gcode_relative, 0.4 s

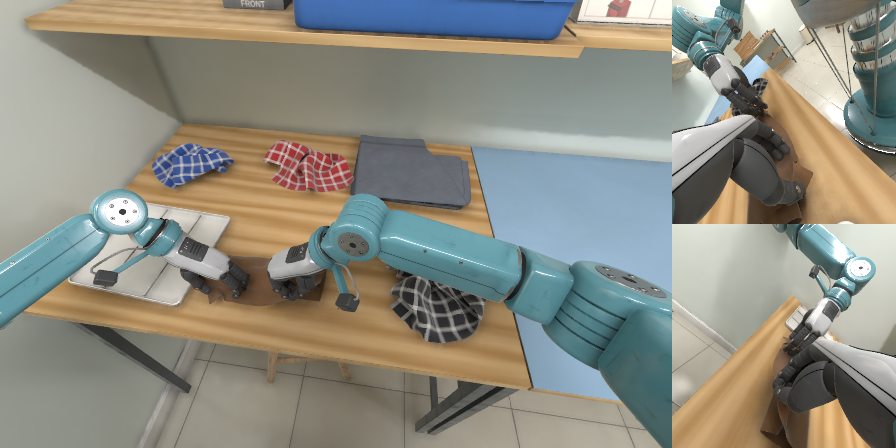R 411 123 828, 0 0 -100, 7 100 0, 0, tips 15 46 121, 21 54 124, 4 56 124. L 412 276 799, 0 0 -100, -7 100 0, 44, tips 15 -17 124, 21 -76 125, 5 -76 126. Base. Head 9 49. Camera 160 12 1323, 65 10 -75, 15 -99 0

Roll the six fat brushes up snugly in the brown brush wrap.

T2 G91 G1 X0.7 Y-1.3 Z-2.7 A0.0 B0.0 C0.0 S44.0
T2 M100 (middle) -1.1 0.0 0.0
